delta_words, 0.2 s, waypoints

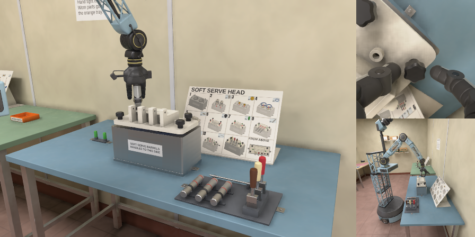R -180 279 1225, -1 100 7, -18 -7 98, 40, tips 0 -33 176, 30 125 157, 0 31 178, -30 125 157. Base. Camera 486, -1 26 96, 100 3 0

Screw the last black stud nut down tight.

R close 13t500507500i500499500m500492500r500501500 B500500500
